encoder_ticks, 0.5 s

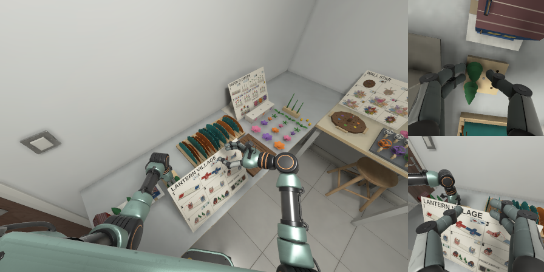R joints 2 -2 105 59 -78 25, 507 -30 342, 35 85 -39, 92 -38 0, 50, tips 0 -34 146, 12 33 146, -12 33 147. L joints 12 2 66 2 -78 -126, 469 253 49, -1 0 -100, 57 82 -1, 36, tips 0 27 145, 12 -26 146, -12 -26 147. Torso joints 938. Base. Camera 130 10 895, 64 8 -77, 13 -99 0
2073,2029,3244,2723,1165,2330,50,0,-34,146,12,33,146,-12,33,147,2184,2070,2798,2072,1159,619,36,0,27,145,12,-26,146,-12,-26,147,938,0,0,2048

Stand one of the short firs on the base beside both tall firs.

2073,2029,3244,2723,1165,2330,50,0,-34,146,12,33,146,-12,33,147,2184,2070,2797,2072,1160,619,18,0,18,145,12,-17,146,-12,-15,147,938,0,0,2048
